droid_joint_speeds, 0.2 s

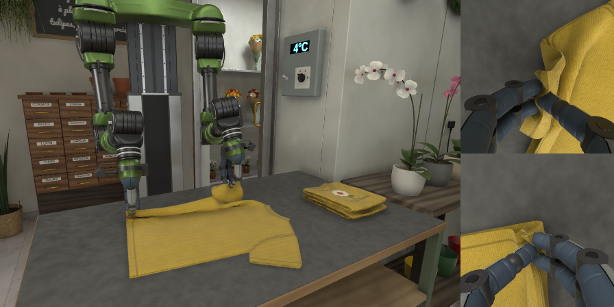R joints -11 9 102 -6 -85 -168, 523 -140 846, -23 0 -97, -97 2 23, 0, tips 0 -9 145, 12 4 147, -12 2 147. L joints -10 8 109 -11 -92 -163, 506 161 881, -23 0 -97, 96 18 -22, 0, tips 0 9 145, 12 -4 147, -12 -5 147. Torso joints 615. Base. Camera 1301 -146 1166, -91 35 -22, 36 93 1

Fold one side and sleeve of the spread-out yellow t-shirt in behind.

[0.02, 0.15, -0.19, 0.01, -0.07, -0.02, 1.00, 0.000, 0.000, 0.000, 0.000, 0.000, 0.000, 0.000, 0.000, 0.000, 0.04, 0.21, -0.28, 0.07, 0.00, -0.07, 1.00, 0.000, 0.000, 0.000, 0.000, 0.000, 0.000, 0.000, 0.000, 0.000, 0.000, 0.000, 0.000, 0.00]
